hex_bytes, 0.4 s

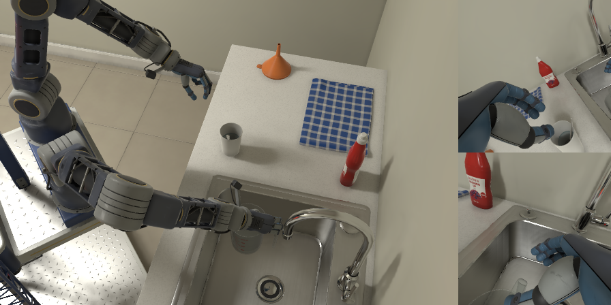R 114 1228 680, 20 81 56, 93 3 -38, 66, tips 13 0 104, 18 78 106, 3 79 106, -10 79 102. L -82 1024 972, 25 91 -33, -97 26 -1, 19, tips 13 -23 104, 20 -55 105, 5 -55 105, -9 -34 55. Camera 2197, 0 80 60, 100 0 0

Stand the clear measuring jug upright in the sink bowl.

9E26AB5468008008002BD800800800800800800800800800800800800800800800800800800C1F800800800800800800800800800800800800
